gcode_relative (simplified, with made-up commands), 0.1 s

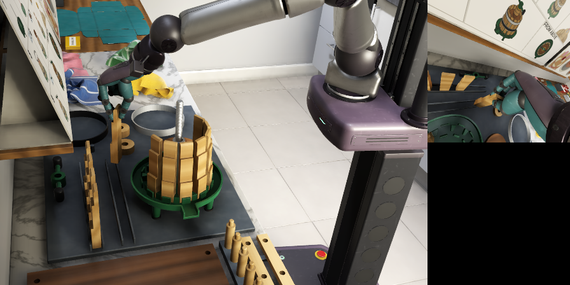R 664 107 203, 1 -4 -100, 92 -40 3, 3, tips 14 35 124, 26 52 126, 5 54 124, -9 40 62, -20 38 54. Base. Camera 630 1134 791, -16 -83 -54, -99 14 7

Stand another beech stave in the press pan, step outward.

G91 G1 X-12.1 Y-2.4 Z2.8 A0.3 B1.2 C-6.9 S0.0
